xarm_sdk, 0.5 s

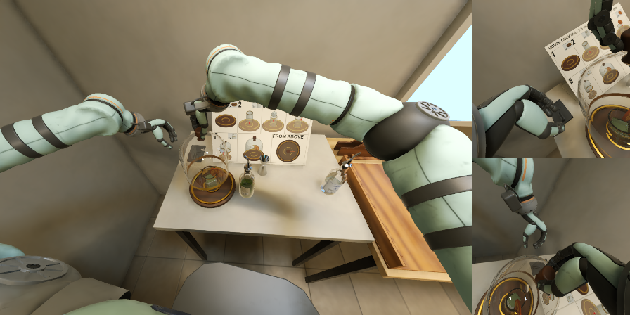R 437 200 287, -13 13 -98, 68 73 1, 21, tips 13 22 105, 17 56 105, 4 55 105. L 455 324 208, 3 -32 -95, -99 -11 1, 21, tips 12 -22 105, 17 -56 105, 3 -56 105. Base. Head 13 43. Camera 120 21 565, 65 16 -74, 22 -98 -2
right.set_servo_cartesian([436.8, 199.5, 287.3, 179.7, -10.6, 137.1])
right.set_gripper_position(221)
right.move_thumb(13.3, 21.7, 104.5)
right.move_index(16.8, 55.8, 105.2)
right.move_middle(3.7, 54.6, 105.2)
left.set_servo_cartesian([454.8, 323.6, 208.3, 179.6, -18.5, -83.8])
left.set_gripper_position(225)
left.move_thumb(12.4, -22.2, 104.8)
left.move_index(17.4, -56.2, 104.9)
left.move_middle(2.9, -56.1, 104.7)
base.move(0.0, 0.0, 0.0)
head.move(12.5, 43.0)

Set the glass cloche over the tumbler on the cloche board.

right.set_servo_cartesian([435.8, 199.6, 219.6, 179.7, -10.6, 137.1])
right.set_gripper_position(63)
right.move_thumb(13.3, 39.7, 99.5)
right.move_index(16.5, 43.6, 101.3)
right.move_middle(3.5, 49.3, 103.4)
left.set_servo_cartesian([454.5, 323.5, 208.5, 179.6, -18.4, -83.8])
left.set_gripper_position(226)
left.move_index(17.3, -56.2, 104.9)
left.move_middle(2.9, -56.3, 104.6)
head.move(12.4, 43.0)
